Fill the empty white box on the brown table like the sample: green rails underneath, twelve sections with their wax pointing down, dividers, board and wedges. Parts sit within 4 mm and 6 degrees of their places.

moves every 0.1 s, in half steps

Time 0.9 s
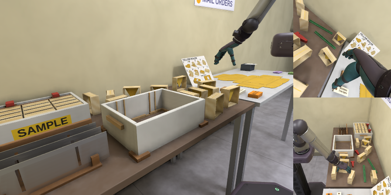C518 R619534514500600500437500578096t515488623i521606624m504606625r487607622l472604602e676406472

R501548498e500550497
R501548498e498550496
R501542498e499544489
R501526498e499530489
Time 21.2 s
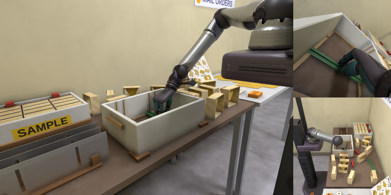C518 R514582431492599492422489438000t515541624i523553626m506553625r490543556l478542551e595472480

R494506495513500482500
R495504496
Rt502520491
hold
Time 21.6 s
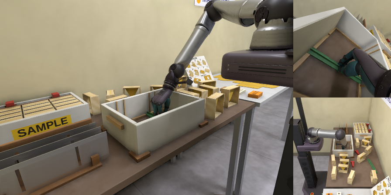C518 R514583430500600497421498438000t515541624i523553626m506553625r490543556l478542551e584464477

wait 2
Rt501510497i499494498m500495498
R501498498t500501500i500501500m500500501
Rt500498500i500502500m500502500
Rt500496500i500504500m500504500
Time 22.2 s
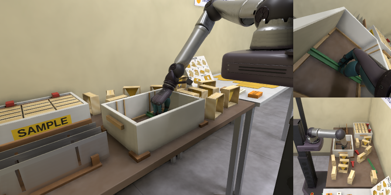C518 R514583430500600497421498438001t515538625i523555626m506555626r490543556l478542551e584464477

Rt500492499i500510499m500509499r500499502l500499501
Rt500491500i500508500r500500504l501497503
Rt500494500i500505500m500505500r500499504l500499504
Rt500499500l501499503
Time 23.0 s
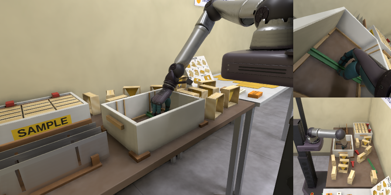C518 R514582430500600497422498438017t515531624i523563626m506563625r490540565l479539559e584464477

Rr500500502
hold
hold
R502470501502508501500t500499500i500501500m500501500
R500438506502516501500
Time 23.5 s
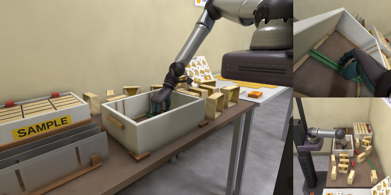C518 R514580431500600498420498440017t515531624i523563626m506563625r490540566l478539559e584463477

R500400521503528500500
R502380541501538498500
R501378572500546500500
R502390599500550500500
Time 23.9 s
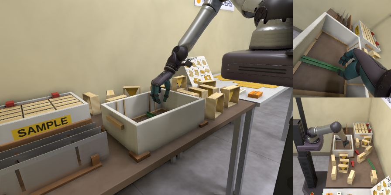C518 R513560439500600499409499459018t515530624i523564626m506564625r490540566l478539559e590444471

R502414626500554500500
R501438643500556500500
R502464654500558500500
R502482657501560498500
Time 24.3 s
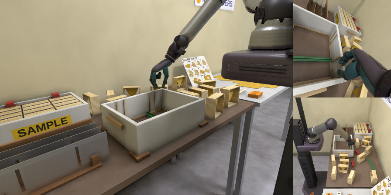C518 R514550464499600498400499492018t515530624i523564626m506564625r490540566l478539559e599433466

R502492660501560498500
R502496660501558498500
R502498660503556500500
R502498660503556500500
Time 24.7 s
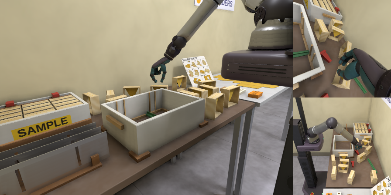C518 R514550492500600499404500526018t515530624i523564626m506564625r490540566l478539559e597432466

R499500660503554500500
R499502660503550500500
R500512659503542500500
R502524654503532500500
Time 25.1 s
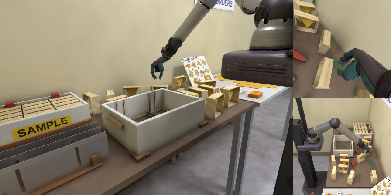C518 R514551520500600499415500553018t515530624i523564626m506564625r490540566l478539559e588436467

R501548646501520498500
R501574633e465618547
R501600603e472634545
R501614572e480634536
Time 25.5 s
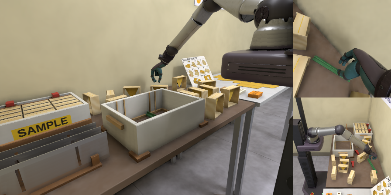C518 R514564542500600499419501558018t515530624i523564626m506564625r490540566l478539559e582454474

R501606538
R503584515
R502552501
R501524498
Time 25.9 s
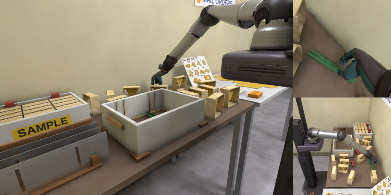C518 R514577545500600499418501558018t515530624i523564626m506564625r490540566l478539559e580469477

hold
R501500498502500501500
hold
hold
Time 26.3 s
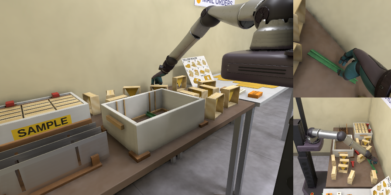C518 R514578545500600500418500558018t515530624i523564626m506564625r490540566l478539559e581470478

hold
R498522496t500505500i500494500m500495500
R498542496
R498542496i500493500m500495500
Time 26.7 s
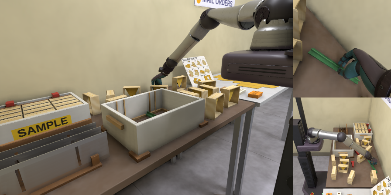C518 R514582545500600500418500558010t515534624i523559626m506560625r490540566l478539559e580473478

Rt500504500i500493499m500495500
Rt500504500i500493500m500495500
Rt500504500i500494500m500495500
Rt500504500i500499500m500495500
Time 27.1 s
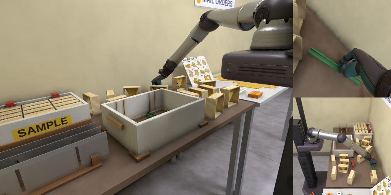C518 R514584545500600500418500558001t515537625i524553627m506554626r490540566l478539559e580475478

Rt500504499i499496498m500498499
Rt501512496i498492497m500496497r500500498l501500498
Rt502520491i498490495m500493495r500500497
Rt503522491i498491496l501500497
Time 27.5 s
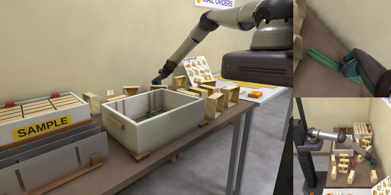C518 R514584545500600500419500558000t515538624i524550625m506551624r490540564l479540558e580475478

Rt503524491i497489496m499493497r500500497
Rt503523491i497490496r500500497l501500498
Rl500500498
Rr500500497l500500498
hold
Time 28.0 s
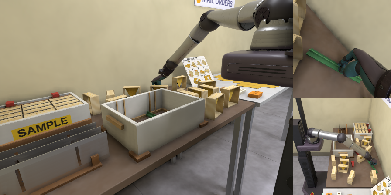C518 R514584545500600500418500558000t514539624i523551626m505552624r490540561l479540555e580475478

R501484498i497488495r500501497l500501498
R501456498
R500416500
R500380500m500492496r500501498l500501498
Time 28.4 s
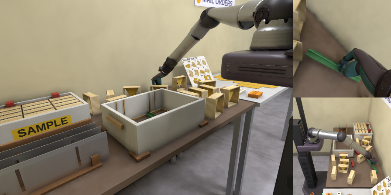C518 R514578545500600500418500558000t514539624i524550626m505552625r490541558l478541553e581470478

R501354498
R501342498
R499346486r500502499
R494358464498496499500
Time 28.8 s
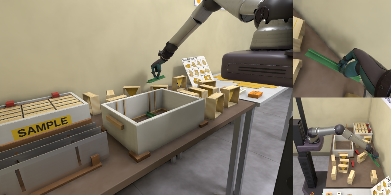C518 R514553545500600500419499558000t514539624i524550626m506552625r490542556l478541551e582451473

R488392429497488497500
R482436389494474495500
R478474360491464495500
R476494344490456494500
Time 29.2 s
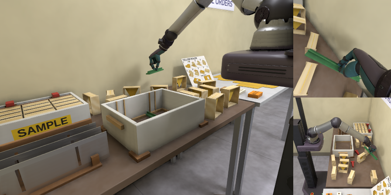C518 R511539529502600498412503548000t514539624i524550626m506552625r490543556l478541551e584436466

R474498340488452492500
R472498339488450492500
R474498340487448491500
R474500340487446491500
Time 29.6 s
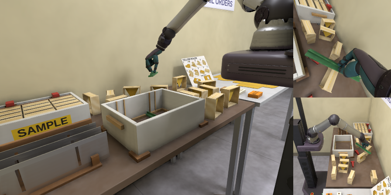C518 R506539501508599493403509520000t514539624i524550626m506552625r490543556l478541551e585430462

R472500339487444491500t504523490
R472500339485444493500
R472498339485444493500
R475498339487444491500
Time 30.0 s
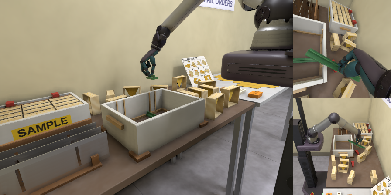C518 R501539474516598489402514487000t515539624i524551626m506552625r490543556l478541551e582428460

R474498337488446492500e449498483
R472498339488448492500e443502480
R474500340488450492500e439506479
R475500339488452492500e435512478
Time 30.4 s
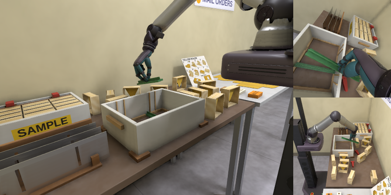C518 R496539446524596489412517455000t515539624i524551626m506552625r490543556l478541551e573428456

R477500343488456492500e434512475
R477498349490462494500
R482504374493472496500
R488516410
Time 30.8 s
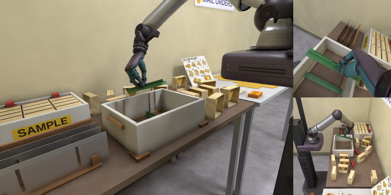C518 R492539420531595490426517435000t515539624i524551626m506552625r490543556l478541551e562429451

R495520448
R500514476
Rt505522491
hold
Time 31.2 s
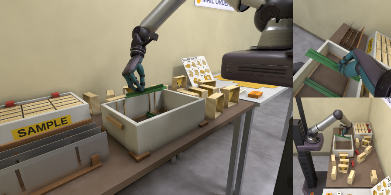C518 R491542414531594490428517433000t515539624i524551626m506552625r490543556l478541551e558431450

hold
hold
R501522498503510505500
R501550498506518511500
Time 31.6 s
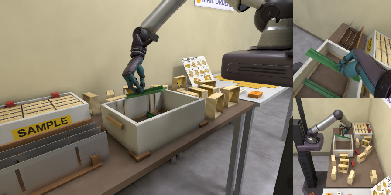C518 R491544413530595490425516435000t515539624i524551626m506552625r490543556l478541551e558431450

R501578498508516509500
R501594498
R501602498
R503602500
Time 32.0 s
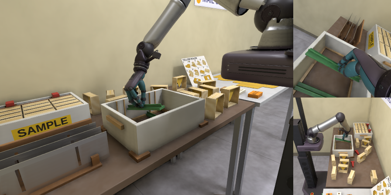C518 R490560413526596491421516440000t515539624i524551626m506552625r490543556l478541551e553439453

R503588500
R503572500
R503550500503500505500m499493497
R504536498509500508500
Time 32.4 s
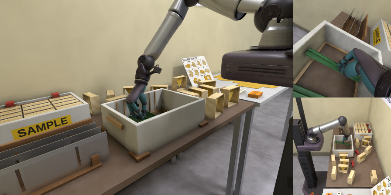C518 R490573413525596492421515440000t515539624i524551626m506552625r490543556l478541551e549449456

R505528497515500513500
R508528494520500517500
R508528494523500520500
R507528495524502518500
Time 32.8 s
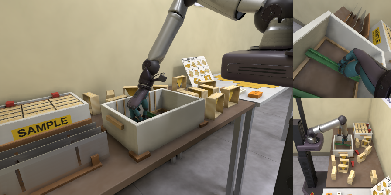C518 R491578413516599503420515442000t515539624i524551626m506552625r490543556l478541551e546449453

R505524494521500515500
R502518494517500514500
R500510494
R497504495
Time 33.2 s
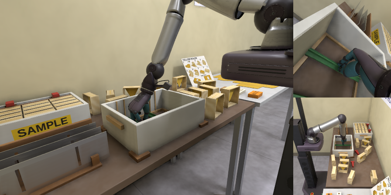C518 R490581412509599512419514444000t515539624i524551626m506552625r490543556l478541551e542448448

R498502496499500504500
R500502497495500509500
R503502500491500511500
R504502501491500511500
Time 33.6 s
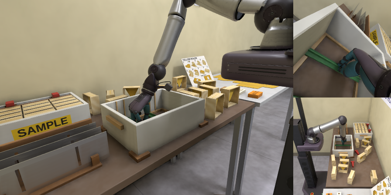C518 R490582412505599509418509443000t515539624i524550626m506552625r490543556l478541551e544451452

R506502502490500512500
R506502502491500513500
R507504504490500512500
R507504504490500512500
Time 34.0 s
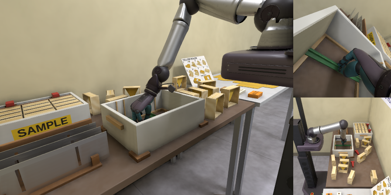C518 R491582413498600504418500443000t515539624i524551626m506552625r490543556l478541551e551457461

R506504502492500509500
hold
hold
hold
R503500500t504518493i497491496m500495497
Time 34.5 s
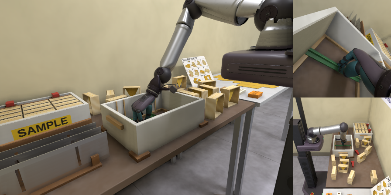C518 R491583413495600501418496443000t515539624i523551626m506552625r490543556l478541551e555462465

Rt501506498i499497499m500498499
Rt500499500i500501500m500501500
R503498500t500496500i500503500m500503500
Rt500495500i501507501m500505500
Rt500491500i501513500m500509500r500498504l500500503
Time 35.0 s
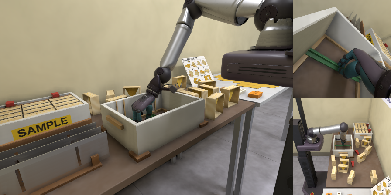C518 R491582413495600501418496443006t515535624i524556626m506557625r490543556l478541551e555462465

Rt500491500i500509499r500499504l500499503
Rt500497500m500504500r500498507l501498506
Ri499502499m500502500
R503478503500504500500t500490500i500513500m500513500r499500504l500500503
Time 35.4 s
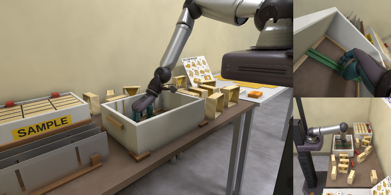C518 R491582413495600501418496443019t515529624i523564625m506563625r490540563l479539557e556462465

R505448504500512500500t500486500i500514500m500515500r500500502l500500502
R510410516499520502500r500500502
R516382530499528502500
R527374560500534500500r500500501l501500501
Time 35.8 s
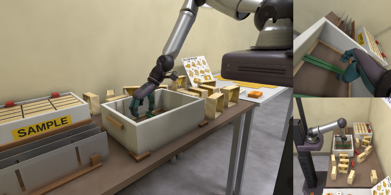C518 R492567416494600501411495454046t515516624i524577625m506577625r490541565l478539559e560449463

R540382585500538500500
R549406611498542499500
R558432629497542500500
R563458641498544499500
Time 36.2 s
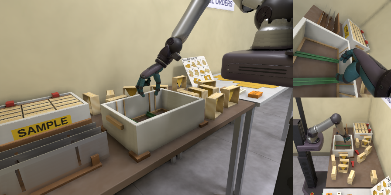C518 R501552436495600502403495477047t515515624i524577625m506577625r490541566l479540559e577432461

R566478647498546499500
R568490648500548500500
R566496650500548500500
R566498650500548500500
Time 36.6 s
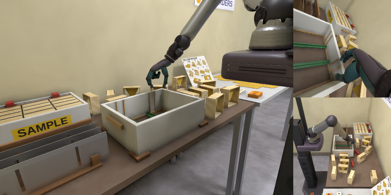C518 R512550461496600502400496505047t515515624i524577625m506577625r490541566l479540559e594429463

R566500650498548499500
R566500650497548500500
R566500650500550500500
R566498650500550500500
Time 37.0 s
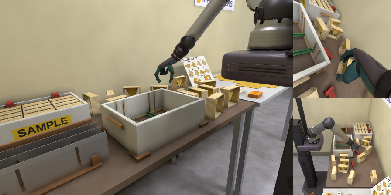C518 R523550487496600502406496534047t515515624i524577625m506577625r490541566l479540559e604430464

R565498648500548500500
R565498648500546500500
R566498650500546500500
R565498648500544500500
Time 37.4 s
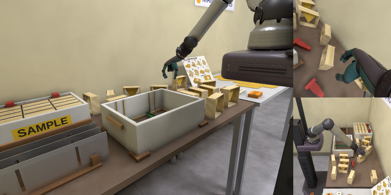C518 R535550513497600502419496559047t515515624i524577625m506577625r490541566l479540559e607431465

R565498648500542500500
R565498648500540500500
R565498648500538500500
R566502647501532498500e469542526
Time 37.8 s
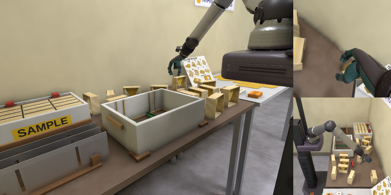C518 R546550539497600502435497576047t515515624i524577625m506577625r490541566l479540559e605436468

R565504648501524498500
R562510643
R558518632
R549528606
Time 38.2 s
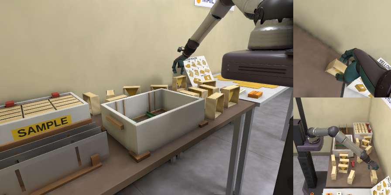C518 R557553564498600502441498581047t515515624i524577625m506577625r490541566l479540559e602448474

R535536573
R519532540
hold
hold
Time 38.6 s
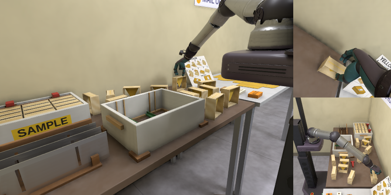C518 R560558571498600502441497581047t515515624i524577625m506577625r490541566l479540559e603459478

R501500498
hold
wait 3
R498496496
hold
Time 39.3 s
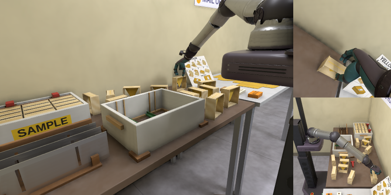C518 R560558571498600502441497581047t515515624i524577625m506577625r490541566l479540559e603460478

hold
hold
R498512496
R497526497500502500500
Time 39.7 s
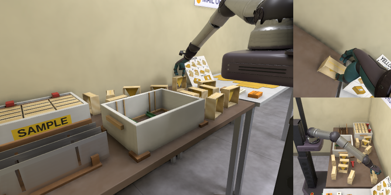C518 R560559571498600502441497581047t515515624i524577625m506577625r490541566l479540559e603460478

R497524497
R498512499
hold
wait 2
R500500497
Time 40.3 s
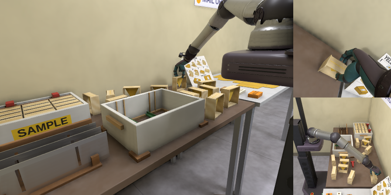C518 R560561571498600502442497581047t515515624i524577625m506577625r490541566l479540559e602462479

hold
hold
hold
Rt500506500i500496500m500495500
hold
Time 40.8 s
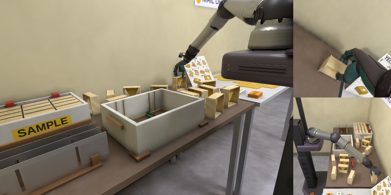C518 R560561571498600502442497581042t515518624i524575625m506575625r490541566l479540559e602462479

Ri500496500m500495500
Rt500504500i500496500m500495500
Rt500499500i500496500m500499500
Ri500496500
Rt501503499i499500500m500498499
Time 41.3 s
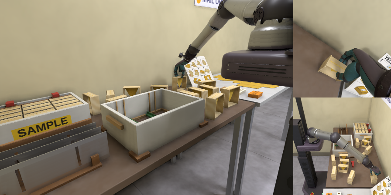C518 R560561571498600502442497581037t515519624i524571625m506572626r490541566l479540559e602462479

Rt501510499i500499500m500496499r500500499l500500499
Rt501514498i500497499m500494498r500500497l500500497
Ri500495499
Ri499494499m500493498r500500497
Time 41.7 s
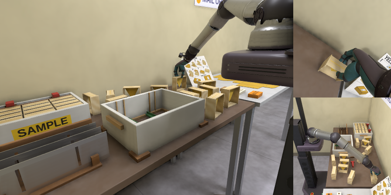C518 R560561571498600502442497581034t515522624i524572625m506571625r490541563l479540557e602462479

Rr500500497l501500498
Rl501501498
Rr500500497l500501498
Ri500495499l500500498
Rr500501497l500500498
hold
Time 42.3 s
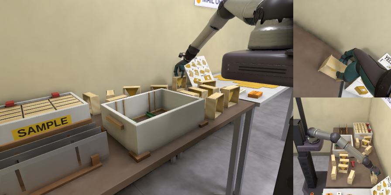C518 R560561571498600502442497581034t515522624i524571625m506571625r490541559l479540553e602462479

R501482498l500501498
R501454498r499501498
R500416497
R500382494
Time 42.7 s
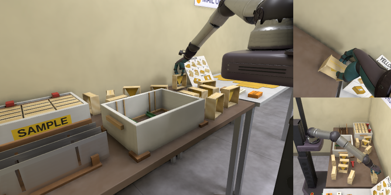C518 R560555571498600503442497581034t515521624i524571625m506571625r490542556l478541551e602457478

R496362480
R488354458
R476372427
R465402393
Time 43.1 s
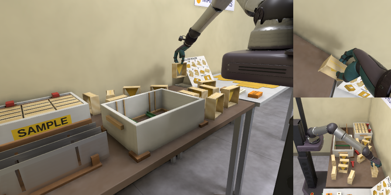C518 R558532566498600503442496582034t515522624i524571625m506571625r490542556l478541551e602439470

R458438368499498502500
R452468353497498503500
R452488348
R452496345495500503500
